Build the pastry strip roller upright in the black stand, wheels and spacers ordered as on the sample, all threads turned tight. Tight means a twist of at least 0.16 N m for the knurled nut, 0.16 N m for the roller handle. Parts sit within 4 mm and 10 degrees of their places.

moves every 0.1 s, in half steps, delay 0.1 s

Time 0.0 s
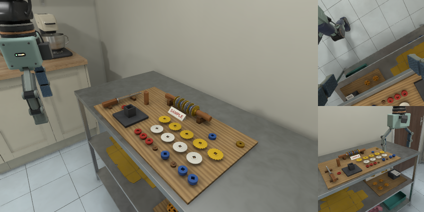C530 R425563354500600499461500592138e419465271

hold
B500501500
B501503501
B503506503
B504510504
B506514505
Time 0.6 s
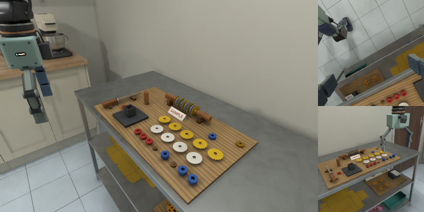C530 R425563355500600499461500592138e419465272

B507517506
B508519507
B508522508
B510525509
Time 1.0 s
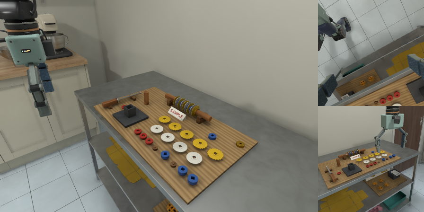C530 R422563364500600499459500591138e418465282

B511527510
B512529511
B512531511
B513533512
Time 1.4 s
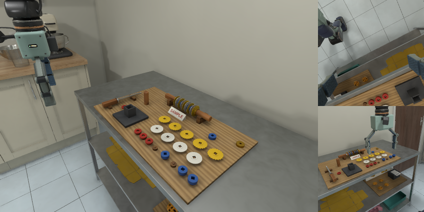C530 R418563376500600499456500590138e417465293

B514535513
B514536514
B515538514
B515539514
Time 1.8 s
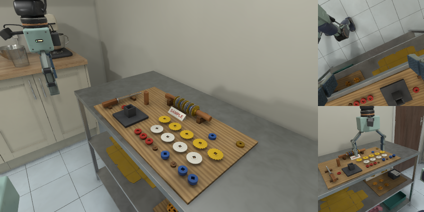C530 R412563392500600499453500588138e414465309

B515538514
B515539514
B516540515
B516539514
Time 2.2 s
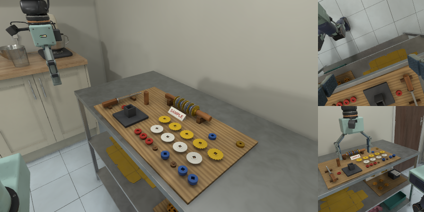C530 R404562413500600499448500586138e409465332

B515538514
B515538514
B514536513
B513534512
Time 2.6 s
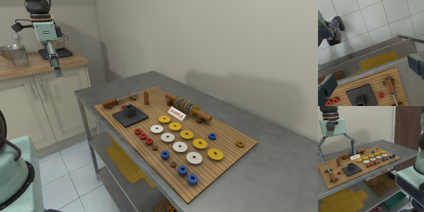C530 R395563430500600499445500583138e404465349

B513533512
B513531512
B512529511
B510526510
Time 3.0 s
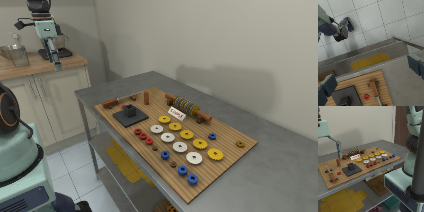C530 R389563443500600499442501582138e400465361

B510525509
B509521508
B507518507
B506515506
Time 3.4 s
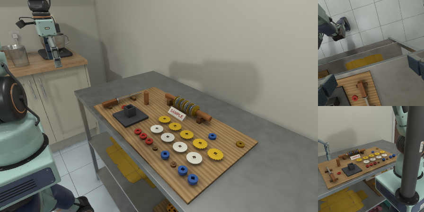C530 R382563455500600499440501580138e396465374

B505513504
B504509503
B502506502
hold
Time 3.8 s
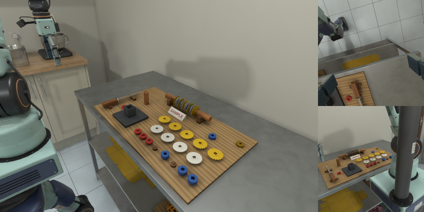C530 R379563460500600499439501579138e394465378

hold
hold
hold
hold
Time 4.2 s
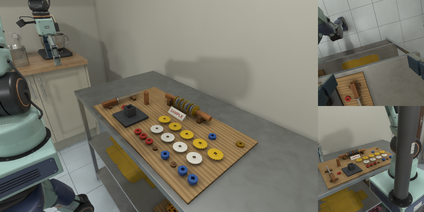C530 R379563460500600499439500579138e394465378

E495503
E473514
E442530
E411547
E394556
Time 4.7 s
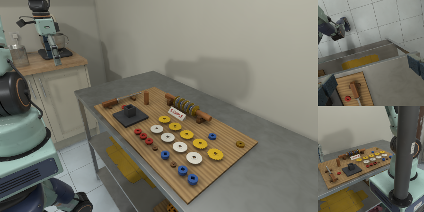C530 R379563460500600499439500579138e394465378

E397554
E420542
hold
hold
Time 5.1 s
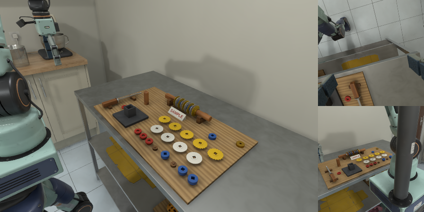C530 R379563460500600499439500579138e394465378

hold
hold
hold
hold
hold
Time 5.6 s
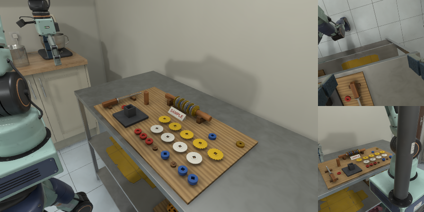C530 R379563460500600499439500579138e394465378

R510498496
R525494491
R550490483
R569486474
R584482469
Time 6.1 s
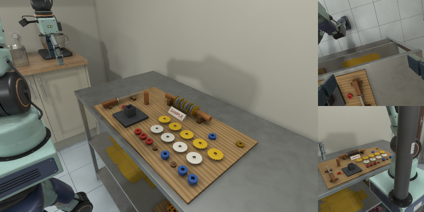C530 R385561458500600499439500579138e396464375

R591482467
R593482466
R594482464
R594480464
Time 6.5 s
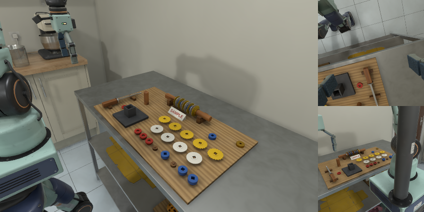C530 R406557450499600500439500579138e403461365

R596480465
R596480465499500497500
R593482466
R586482468
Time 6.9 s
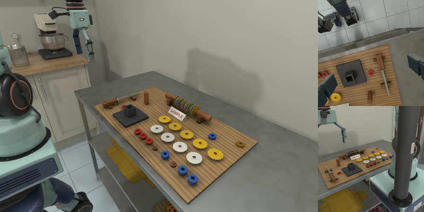C530 R424553443499600500438500579138e405460360

R576484472
R553490480501500498500
R533494487
R515496495
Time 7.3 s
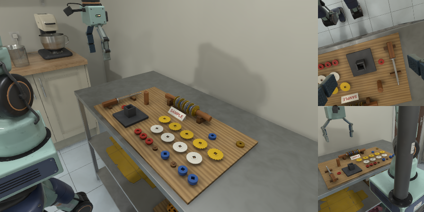C530 R441550437500600500438499579138e407460358

hold
hold
hold
R501510507497500501460
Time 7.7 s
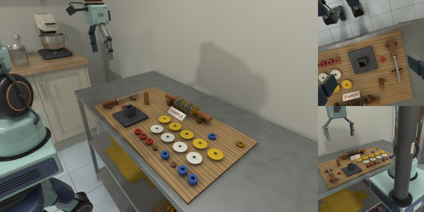C530 R442549437500600500438500579138e407460358

R504524517496500505460
R510544534492500510460
R516562547490500513460
R519574559488500514460
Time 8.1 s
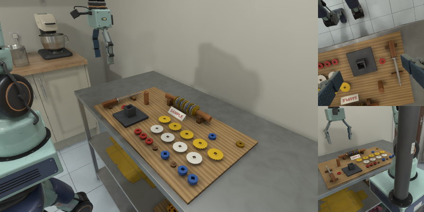C530 R443554440496600497438500579112e408461367

R520578562487500516460e522550627
R520580562487500516462
R520582564487498516500
R522584563487500516500
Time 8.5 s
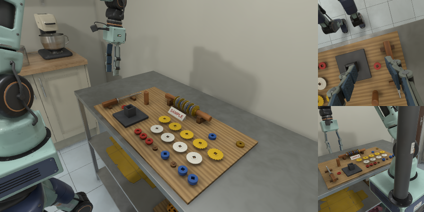C530 R448573455482597485438501578047e416477400

R522584565489500517500
R522580565489500517500
R520580564487500516500
R519576559488500514500
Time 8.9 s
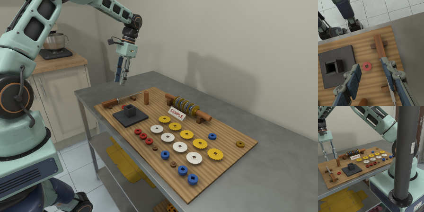C530 R453591469470592475438501578045e429501420

R518568552490500513500
R513548538494500510500
R508530523498502506500
R502512512499502502500
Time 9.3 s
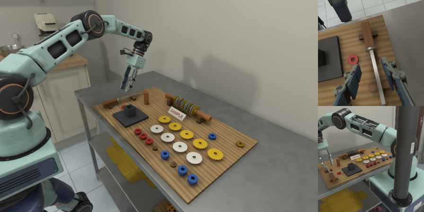C530 R456604478462587468437501578045e437523428

R500502504
hold
hold
R497506497502500501500
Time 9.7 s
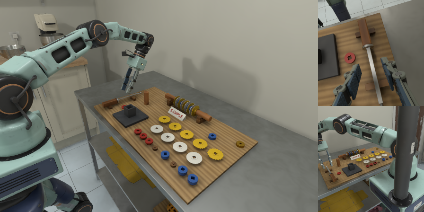C530 R456605480461586467438501578045e439527429

R492516493
R487528490
R484536487
R484536487
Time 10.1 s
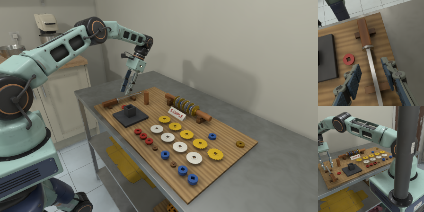C530 R454610478460586468438500578045e437524428

R486530488
R488524491
R492518493
R495510496
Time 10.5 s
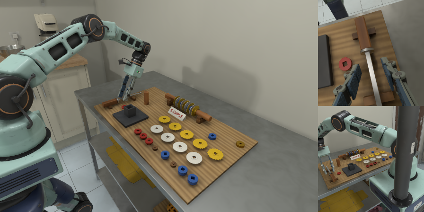C530 R452616476461586468438500578045e436523429

hold
R500500500500502500500
R500500500500502500460
R500500500500500500460
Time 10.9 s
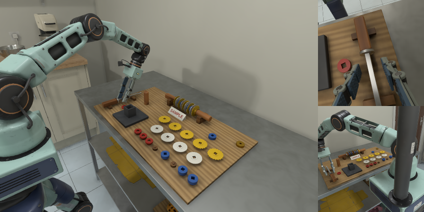C530 R451617475460586468438500578045e435522429

R500500500500500500460
R500500500500500500463
hold
hold
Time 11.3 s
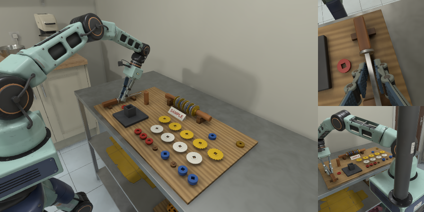C530 R451617475460586468438500579010e435522429

hold
hold
hold
hold
R500488500
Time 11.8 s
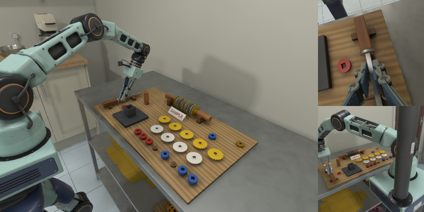C530 R451617475460586468438500579009e435522429

R500474500501502496500
R499460497500508489500
R499452493500514483500
R497458492501518477500
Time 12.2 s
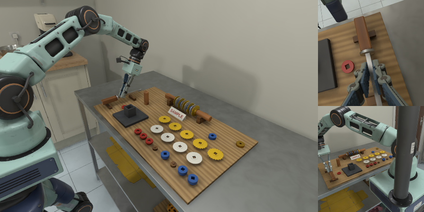C530 R451610475465589471443504582009e431513426

R496466490500522472500e443438486
R496472490499522471500
R497472490499522471500
R497472490499522471500
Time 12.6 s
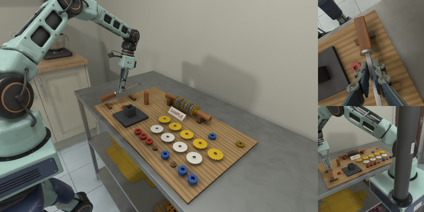C530 R450603472481595476460515590009e419500422

R497472490500522472500
R495472491500522472500
R497472490499522471500
R497472490499522471500
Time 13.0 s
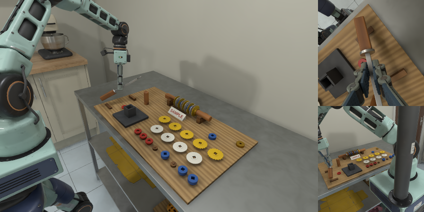C530 R450597470499598478480521596009e407492418

R496472490500522472500
R496470490500524472500
R496472490498522473500
R497472492499522471500
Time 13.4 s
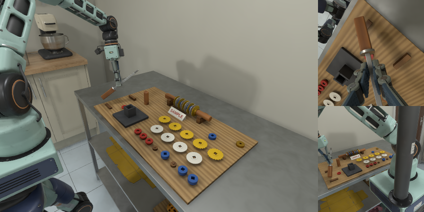C530 R449591468516596477501523597009e396489415

R497472490499522471500
R496472488500522472500
R496472490500524472500
R496472490499524471500
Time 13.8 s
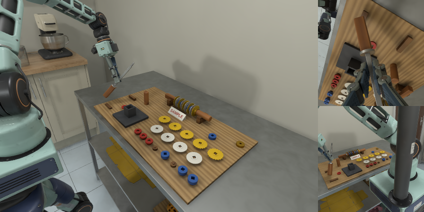C530 R448585466532591473523520595009e386489413

R496472490499522470500
R497472490499522470500
R496470490500522472500
R496472490500522472500
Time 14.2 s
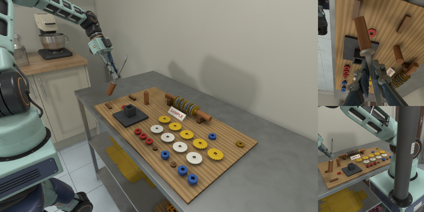C530 R447579464546582466543513589009e377492413

R496472488499522471500
R497478490498524473500
R499484493495524474500
R499496493491522475500
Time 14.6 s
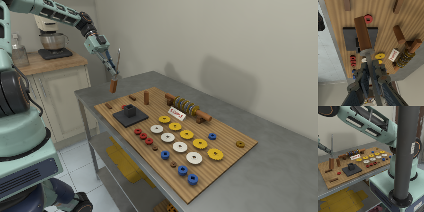C530 R447574462554572458558504582009e372497415

R498506495488524476500
R499516497485526479500
R501522498483524483500
R501522498486520486500
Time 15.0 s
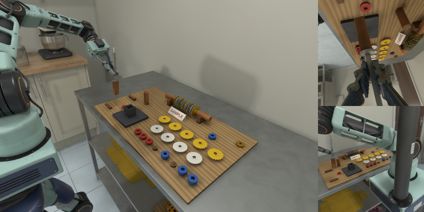C530 R447576461556558441572501569009e371511423

R499516497489516489500
R499508497494508493500
hold
hold
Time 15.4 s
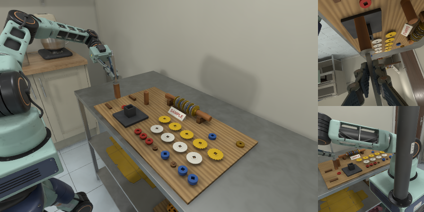C530 R446579460554549432578500562009e374522430

hold
R507498494
R515494484
R525488469
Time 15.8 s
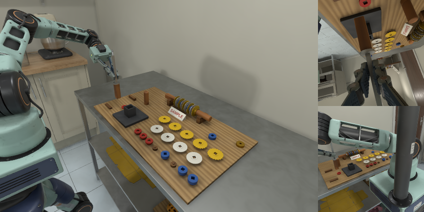C530 R448579459554549432578500563009e374521429

R535486456e488474487
R542486448e489472485
R543486446e494472487
R542492448
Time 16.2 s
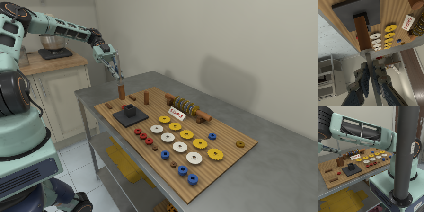C530 R455576450554550432578500562009e372516426

R538498453500500500500
R531504461
R526506467
R516508481
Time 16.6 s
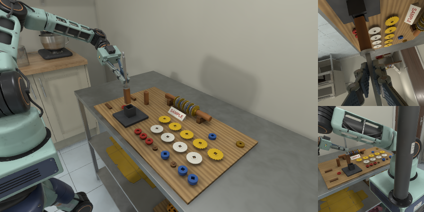C530 R463576440554550432578500562009e372511424

R507510492
R501508498
hold
hold
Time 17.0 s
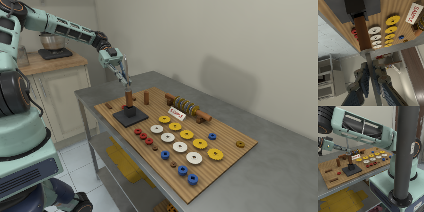C530 R465578438554550432578500562009e372511424

hold
R500502500
R500506500
R500510500
R500510500
R500510500
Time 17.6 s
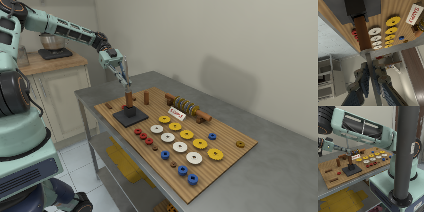C530 R465579438554550432578500562009e372512424

R500510500
R500510500
R499510502
R499510502
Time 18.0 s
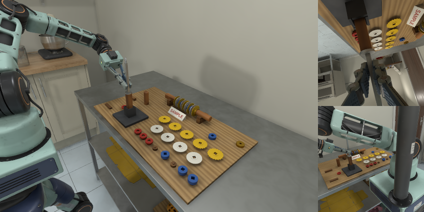C530 R465582438554550432578500562009e372513425

R500510500
R500510500
R500510500
R500510500
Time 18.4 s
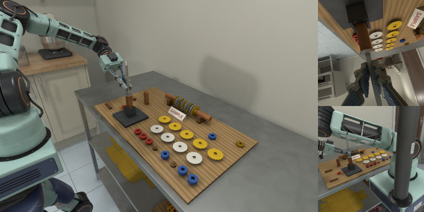C530 R465584438554550432578500562009e372514425

R500510500
R500508500
R500508500
R500510500
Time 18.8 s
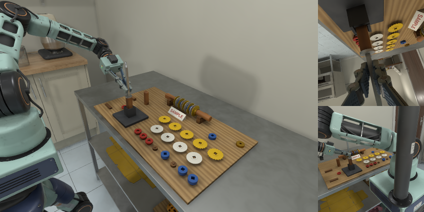C530 R465586438554550432578500562009e372516426

R500510500
R499510502
R499510502
R500508500
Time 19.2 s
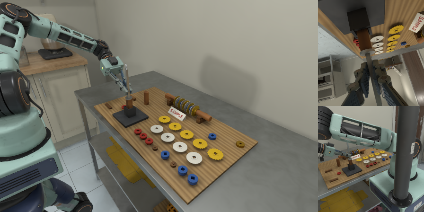C530 R465589438554550432578500562009e372517427

R500506500
R500506500
R500506500
R500506500
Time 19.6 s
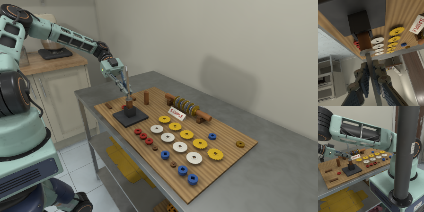C530 R465590438554550432578500562009e372518427

R500506500
R500506500
R500500500
hold
